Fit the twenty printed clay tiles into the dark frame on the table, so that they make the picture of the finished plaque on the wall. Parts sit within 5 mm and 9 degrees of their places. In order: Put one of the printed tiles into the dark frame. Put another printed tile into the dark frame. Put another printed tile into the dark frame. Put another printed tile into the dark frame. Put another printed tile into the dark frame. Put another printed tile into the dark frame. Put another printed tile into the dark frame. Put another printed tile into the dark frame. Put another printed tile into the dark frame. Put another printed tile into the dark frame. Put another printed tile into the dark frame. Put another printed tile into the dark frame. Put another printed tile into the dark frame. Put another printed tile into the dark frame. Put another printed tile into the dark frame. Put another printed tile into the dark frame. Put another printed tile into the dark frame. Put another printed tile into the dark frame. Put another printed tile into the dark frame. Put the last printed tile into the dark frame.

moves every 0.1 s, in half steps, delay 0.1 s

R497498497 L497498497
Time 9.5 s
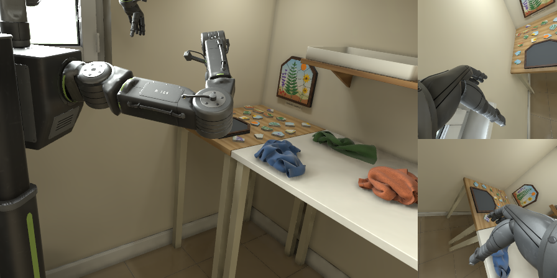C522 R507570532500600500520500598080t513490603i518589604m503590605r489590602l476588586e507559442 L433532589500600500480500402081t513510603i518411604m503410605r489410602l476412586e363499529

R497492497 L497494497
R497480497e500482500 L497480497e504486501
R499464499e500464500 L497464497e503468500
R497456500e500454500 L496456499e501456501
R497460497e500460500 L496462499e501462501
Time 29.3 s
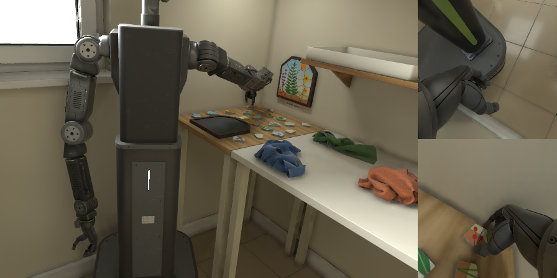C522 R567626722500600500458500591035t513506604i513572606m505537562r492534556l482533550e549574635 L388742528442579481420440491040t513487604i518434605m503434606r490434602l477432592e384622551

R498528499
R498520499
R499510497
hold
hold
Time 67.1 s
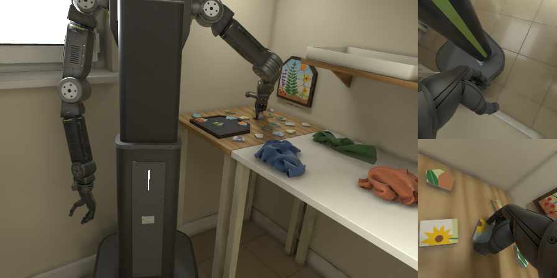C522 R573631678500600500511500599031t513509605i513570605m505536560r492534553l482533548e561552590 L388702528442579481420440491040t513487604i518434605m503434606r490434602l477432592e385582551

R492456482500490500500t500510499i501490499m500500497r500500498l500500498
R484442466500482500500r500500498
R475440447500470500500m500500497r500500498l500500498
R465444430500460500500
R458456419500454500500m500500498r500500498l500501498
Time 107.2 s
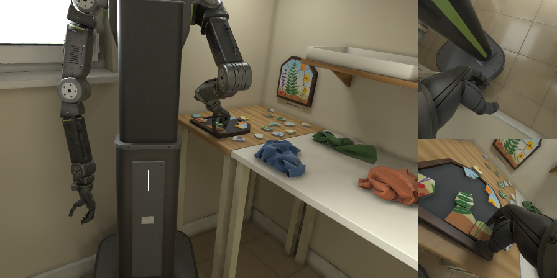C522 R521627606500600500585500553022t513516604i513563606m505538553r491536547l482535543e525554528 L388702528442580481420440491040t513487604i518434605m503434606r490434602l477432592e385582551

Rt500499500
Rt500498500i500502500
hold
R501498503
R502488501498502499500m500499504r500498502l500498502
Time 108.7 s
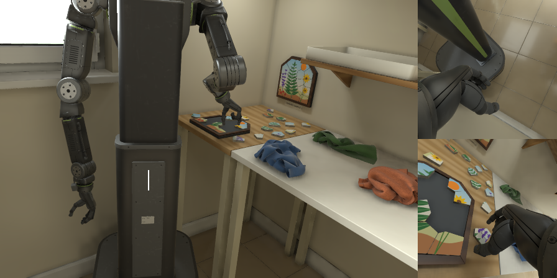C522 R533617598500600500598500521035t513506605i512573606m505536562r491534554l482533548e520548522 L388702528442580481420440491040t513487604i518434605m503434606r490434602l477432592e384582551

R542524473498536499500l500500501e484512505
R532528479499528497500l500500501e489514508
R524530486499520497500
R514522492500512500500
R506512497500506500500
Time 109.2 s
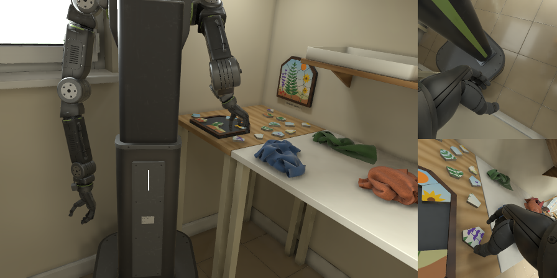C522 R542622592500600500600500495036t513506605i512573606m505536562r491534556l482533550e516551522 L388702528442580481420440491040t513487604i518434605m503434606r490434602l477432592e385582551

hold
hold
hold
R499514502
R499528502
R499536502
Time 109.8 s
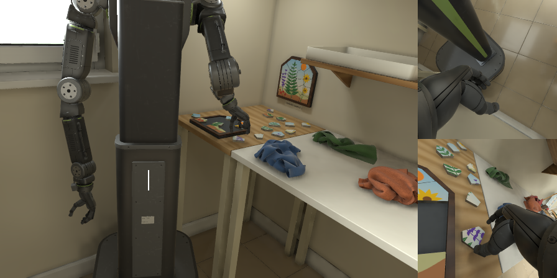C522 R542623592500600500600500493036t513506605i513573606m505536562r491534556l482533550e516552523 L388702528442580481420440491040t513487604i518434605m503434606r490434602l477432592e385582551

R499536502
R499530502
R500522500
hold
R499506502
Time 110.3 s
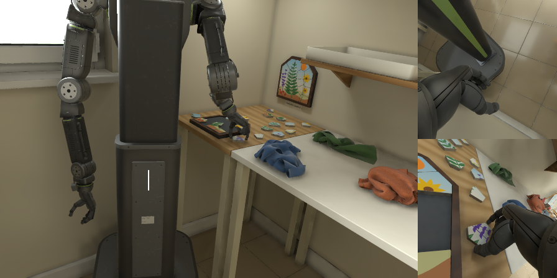C522 R542630592500600500600500493036t513506605i512573606m505536562r491534556l482533550e514555525 L388702528443580481420440491040t513487604i518434605m503434606r490434602l477432592e385582551

R499502502
Rt500502500i500499500
Rt500505500i500497500
hold
Rt500504500i500496500
Rt500502500i500499500
Rt500506500i500494500m500500499r500500498l500500499
R499498502t501509499i501492499m500500497l501500498
R499488502498498499500r500500497
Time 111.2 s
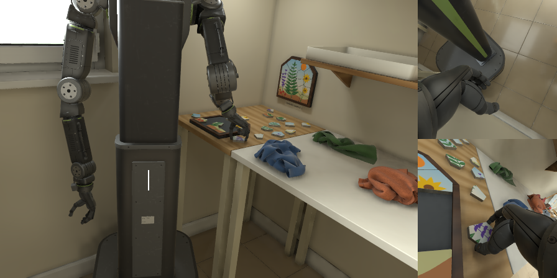C522 R542631592500600500600500493031t513510605i512570606m505536561r491534555l482533549e514555525 L388702528442580481420440491040t513487604i518434605m503434606r490434602l477432592e385582551

R499476506498494499500t500510499i501491499m500500497l501501498
R495464513500486500500m500500497r500500498l501500498e521482491
R490456522500476500500r500500498l500500498e533476491
R485456531500464500500m500500497r500500498l500500498
R483460539500456500500
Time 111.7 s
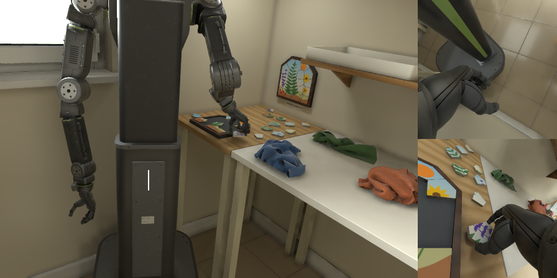C522 R541625594501600500600499502030t512510604i513570605m505537557r491534552l482533546e517553524 L388702528442580481420440491040t513487604i518434605m503434606r490434602l477432592e385582551

R483468543500452500500t501509499m500500498r500500498l500500498
R479474546499450502500
R479480546499450502500m500501498r500501498l500501499
R479482546499450502500e533490507
R480486544500450500500e532490509
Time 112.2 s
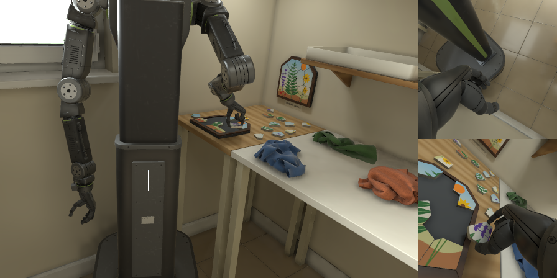C522 R538619602501600499594500533030t513511604i513570605m505537554r492534549l482533544e527548524 L388702528442580481420440491040t513487604i518434605m503434606r490434602l477432592e385582551

R480486544502450501500
R479488546502448501500r500501499l500501499
R479492546502448501500
R480494544500450500500
R480494544500450500500
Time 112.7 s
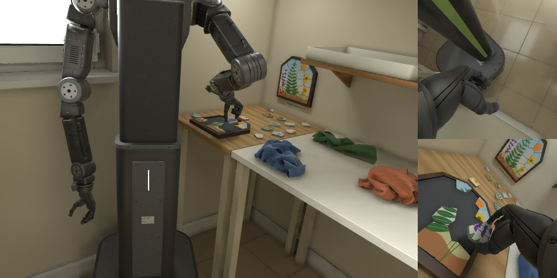C522 R533617612501600500574500568030t513511604i513570605m505538553r492535548l482535543e536546528 L388702528442580481420440491040t513487604i518434605m503434606r490434602l477432592e385582551

R480494544499450502500
R479496546499450502500e572480551
R480498544499450502500e571480558
R479498546500448500500e569478561
R479498546502448501500e566476566
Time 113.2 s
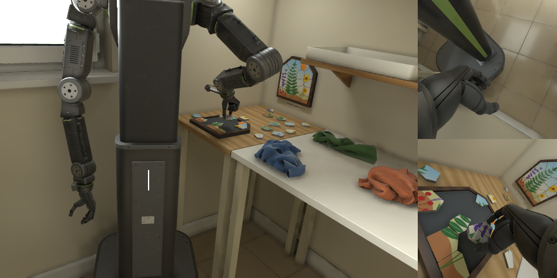C522 R530616620501600499548500588030t513511604i513570605m505538553r492535548l482535543e549543537 L388702528442580481420440491040t513487604i518434605m503434606r490434602l477432592e385582551

R479500546502450501500
R480502544500450500500
R480502544499450502500
R480502544499450502500
R480504544499450502500
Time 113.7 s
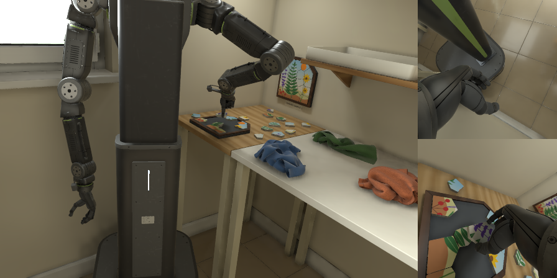C522 R525616630501600499509501600030t513511604i513570605m505538553r492535548l482535543e562539552 L388702528442579481420440491040t513487604i518434605m503434606r490434602l477432592e385582551

R479504546500450500500
R479506546500450500500
R479506546500448500500
R480508544499448502500
R478510543499448502500
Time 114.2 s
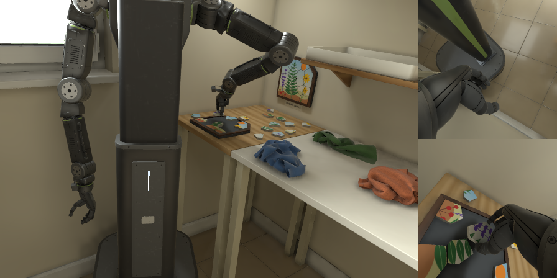C522 R521618640501600500473501596030t513511604i513570605m505538553r492535548l482535543e571533571 L388702528442579481420440491040t513487604i518434605m503434606r490434602l477432592e385582551

R479514541499450502500
R482516540500454500500
R487518536500460500500
R489520528500468500500
R491520520502478501500
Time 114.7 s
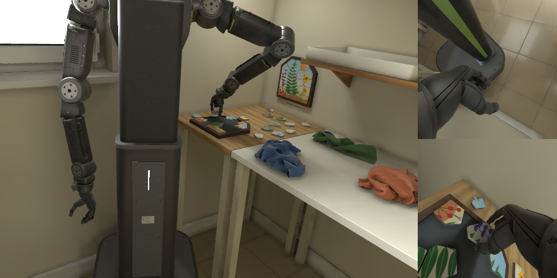C522 R517622648501600499442501582030t513511604i513570605m505538553r492535548l482535543e573529591 L388702528442579481420440491040t513487604i518434605m503434606r490434602l477432592e385582551

R493514512502486501500
R495508504
hold
R498500499
hold
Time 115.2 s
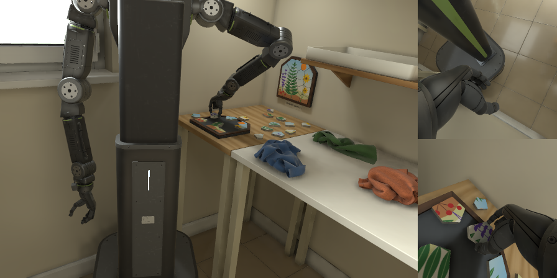C522 R517624650500600500436500577030t513511604i513570605m505538553r492535548l482535543e572530595 L388702528442579481420440491040t513487604i518434605m503434606r490434602l477432592e385582551

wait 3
R497498498
hold
R497498498
hold
hold
R501502498499502502500
R502506497499504502500
R502510497
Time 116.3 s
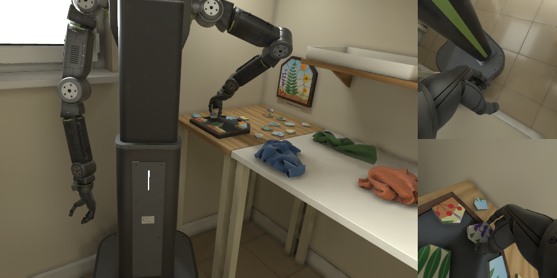C522 R516624650500600500436500577030t513511604i513570605m505538553r492535548l482535543e572530595 L388702528442579481420440491040t513487604i518434605m503434606r490434602l477432592e385582551

R502512497
R499510497
R498508499
hold
R498502499
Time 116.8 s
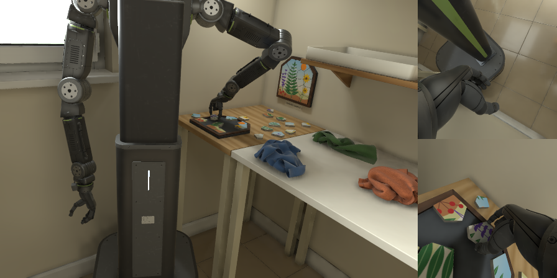C522 R517626650499600499437500578030t513511604i513570605m505538553r492535548l482535543e571532595 L388702528442579481420440491040t513487604i518434605m503434606r490434602l477432592e385582551

hold
R497500501t501507500i500493500r500501499
Rt500502500i500498500r500500499
Rt500499500i500501500r500499500
Rt500499500i500501500r500500501
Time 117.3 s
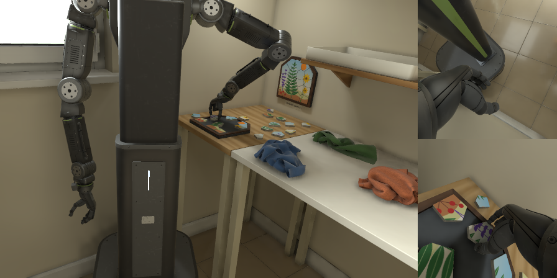C522 R517627650499600499437500578031t513510604i513571605m505538553r492536547l482535543e571532595 L388702528442579481420440491040t513487604i518434605m503434606r490434602l477432592e385582551

Rt500498500i500502500
hold
R500496500
R500486500500502500500t500499500i500499500m500499504r500500502l500499503
R503472499498506499500t500499500m500499506r500498505
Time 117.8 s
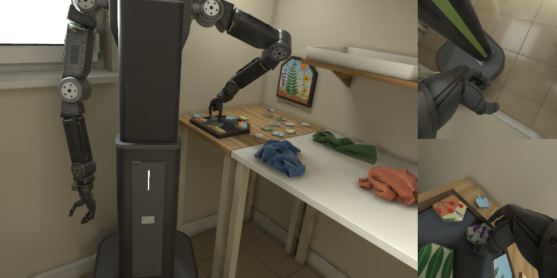C522 R517627650499600499437500578035t513508604i513573605m505537553r492536548l482535543e571532595 L388702528442579481420440491040t513487604i518434605m503434606r490434602l477432592e385582551

R507458499498514499500m500499506l501498505
R514452499500524500500t500502500i500497500m500500506r500499505l501499505
R521454500500536500500t500505500i500495500m500500503
R527462501501544498500t500502500i500498500m500500502l500500502
R529474502501544498500
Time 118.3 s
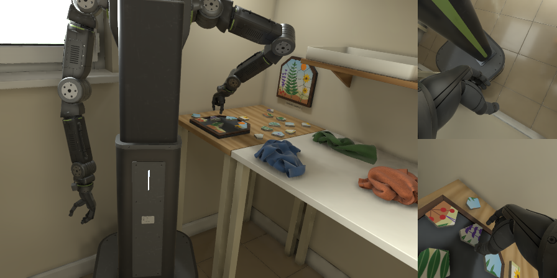C522 R520618650499600499450501587030t513510605i513568605m505536561r492534555l482533550e573526592 L388702528442579481420440491040t513487604i518434605m503434606r490434602l477432592e385582551

R530486503501540498500e502504467
R528496504501530498500e501506473
R526506503501522498500e499510477
Re499508486
hold
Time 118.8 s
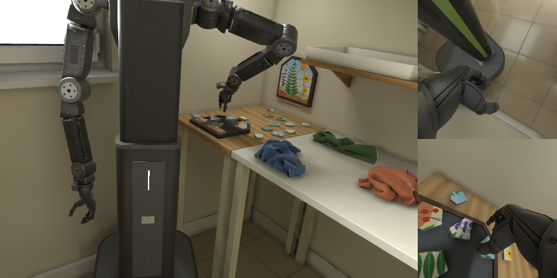C522 R525616651499600499471500596030t513510604i513569605m505536562r492534555l482533550e574526586 L388702528442579481420440491040t513487604i518434605m503434606r490434602l477432592e385582551

hold
hold
hold
Re493524471
Re484546446
Re473568421
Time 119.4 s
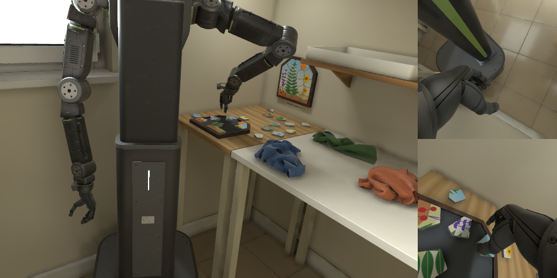C522 R526617651500600499473501596030t513510604i513569605m505536562r492534555l482533550e573528585 L388702528442579481420440491040t513487604i518434605m503434606r490434602l477432592e385582551

Re462578417
R500498500e449586415
Re436592417
Re418598420
Re401604427
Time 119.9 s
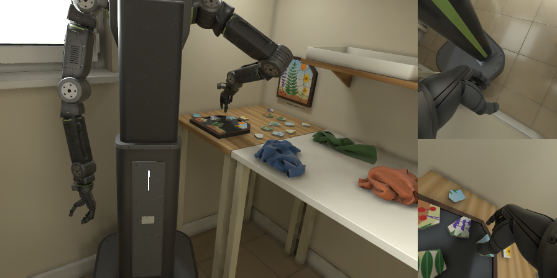C522 R527617651500600499473501596030t513510604i513569605m505536562r492534555l482533550e565543568 L389702528442580481420440491040t513487604i518434605m503434606r490434602l477432592e385582551

R497500501501500498500e384606438
Re368606450
Re354602467
Re341596485
Re331588507
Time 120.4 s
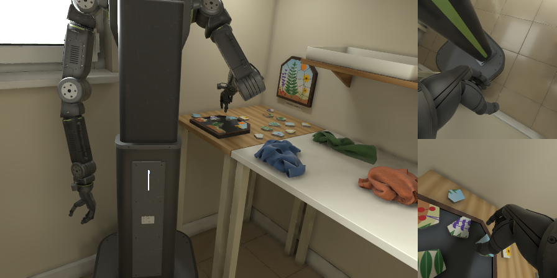C522 R527617651500600500473500596030t513510604i513569605m505536562r492534555l482533550e541565556 L388702528442580481420440491040t513487604i518434605m503434606r490434602l477432592e385582551

R497500498e347568520
Re397542521
hold
hold
hold
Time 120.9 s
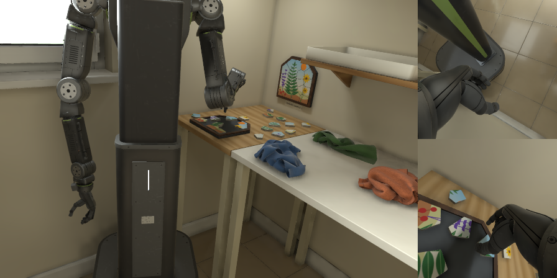C522 R526617651500600500473500596030t513510604i513569605m505536562r492534555l482533550e515578558 L388702528443580481420440491040t513487604i518434605m503434606r490434602l477432592e385582551

hold
hold
R515498502502502497500e523492496
R533494502501502494500e545484493
R561494506504504489500e572474490
R585496508505506482500e576472494
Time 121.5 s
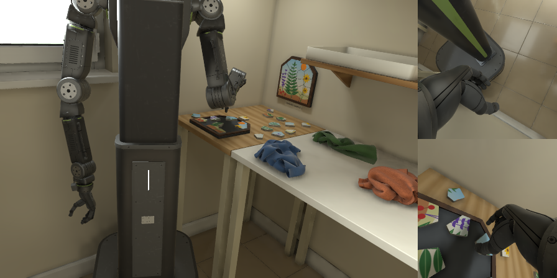C522 R528616651502600500474500597030t513510604i513569605m505536562r492534555l482533550e518577558 L388702528443580481420440491040t513487604i518434605m503434606r490434602l477432592e385582551

R608498512505508478500e566476500
R626500513506508473500e552480509
R635502513507508472500
R639504513507510472500
R639506513507510472500
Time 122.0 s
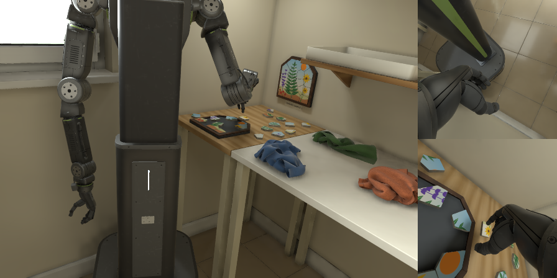C522 R551616653517599503478501598030t513510604i513569605m505536562r492534555l482533550e531572558 L388702528442579481420440491040t513487604i518434605m503434606r490434602l477432592e385582551

R641506514506510473500
R639508513506508473500
R639510513505508475500
R639512513504506477500e542484544
R638514515503506479500e544482552
